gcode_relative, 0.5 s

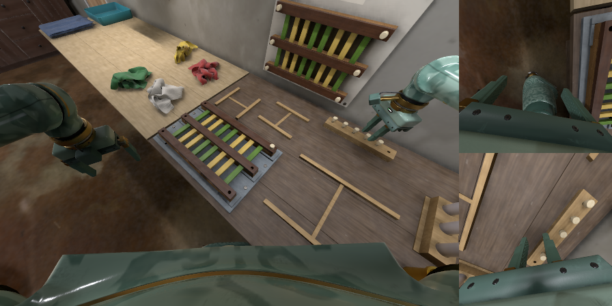R 484 -508 103, 1 0 -100, 100 0 1, 30. L 376 323 128, 0 0 -100, 39 -92 0, 110. Base. Camera 152 -2 519, 54 -2 -84, -3 -100 0

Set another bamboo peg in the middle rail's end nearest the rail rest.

T1 G91 G1 X2.7 Y-78.9 Z-14.8 A0.4 B0.2 C0.0 S34.5
